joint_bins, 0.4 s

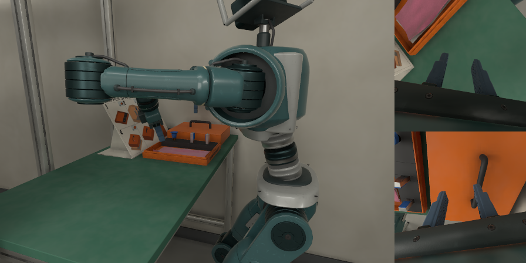R joints 95 81 -91 86 92 -94 -15, 417 -524 169, 0 2 -100, 33 -94 -2, 44. L joints 94 33 -95 115 -80 59 113, 374 -8 161, -5 -47 -88, -58 74 -35, 40. Torso joints 396. Base. Camera -37 785 389, 31 -92 -24, -95 -32 0

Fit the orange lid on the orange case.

129 133 133 112 123 124 160 102 128 128 128 128 128 128 128 93 128 128 128 128
